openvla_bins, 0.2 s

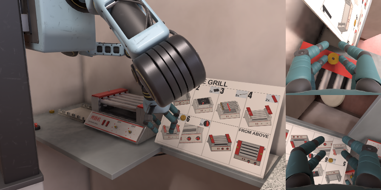R 71 102 838, 29 77 57, -91 4 40, 36, tips 19 -26 131, 19 26 131, -19 26 131, -19 -26 131. L 80 -7 1094, 54 84 0, -35 23 -91, 18, tips 18 17 131, 19 -17 131, -19 -19 131, -19 19 131. Base. Camera 445, -1 -97 -24

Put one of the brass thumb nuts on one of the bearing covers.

128 128 128 128 128 128 82 128 128 128 128 128 128 128 128 128 128 128 128 128 131 128 128 128 128 42 128 128 128 128 128 128 128 128 128 128 128 127 128 128 128
